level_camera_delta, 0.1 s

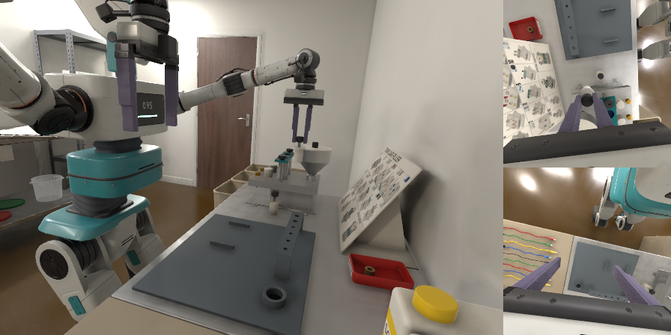R -194 47 528, 0 100 0, 22 0 97, 128. L 174 111 902, 0 100 0, -95 0 30, 26. Base. Camera 394, 1 24 97, 100 -6 0

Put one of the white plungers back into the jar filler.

R500500500 L498447535500500500474 B500500500
